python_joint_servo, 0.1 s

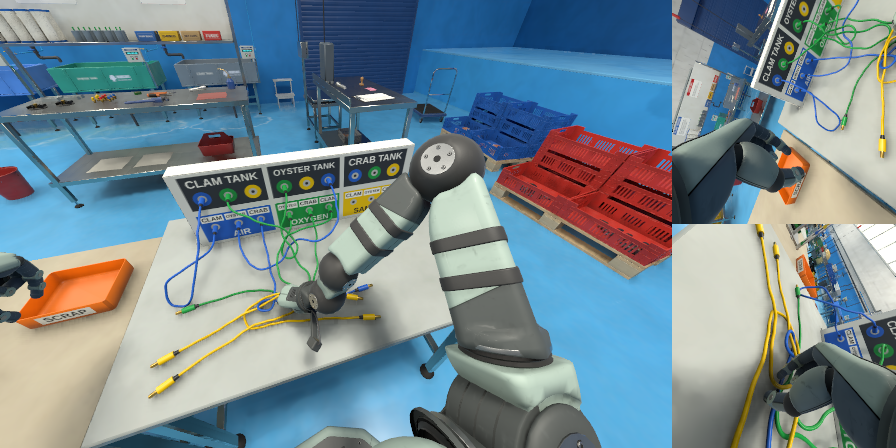R joints 130 19 36 132 24 32 -45, 435 -76 816, 20 -15 -97, 70 71 3, 11, tips 12 23 104, 13 56 105, 5 36 62, -8 33 55. L joints 170 -14 -39 114 -47 -24 -25, 466 279 1080, 9 19 -98, -91 41 -1, 11, tips 12 -23 105, 13 -56 105, 5 -36 62, -8 -34 55. Torso joints 628. Base. Head -27 41. Camera 129 -38 1369, 67 -34 -66, -45 -89 0
right.servo_j([2.264, 0.326, 0.636, 2.304, 0.411, 0.556, -0.794])
right.gripper.move(0.011)
right.move_thumb(0.012, 0.023, 0.104)
right.move_index(0.013, 0.056, 0.105)
right.move_middle(0.005, 0.036, 0.062)
right.move_ring(-0.008, 0.033, 0.055)
left.servo_j([2.976, -0.248, -0.680, 1.983, -0.817, -0.413, -0.436])
left.gripper.move(0.011)
left.move_thumb(0.012, -0.023, 0.105)
left.move_index(0.013, -0.056, 0.105)
left.move_middle(0.005, -0.036, 0.062)
left.move_ring(-0.008, -0.034, 0.055)
torso.move(0.628)
base.move(0.000, 0.000, 0.000)
head.move(-0.465, 0.723)

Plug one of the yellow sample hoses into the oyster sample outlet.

right.servo_j([2.259, 0.324, 0.636, 2.302, 0.409, 0.560, -0.795])
right.move_index(0.013, 0.056, 0.106)
left.move_thumb(0.013, -0.022, 0.104)
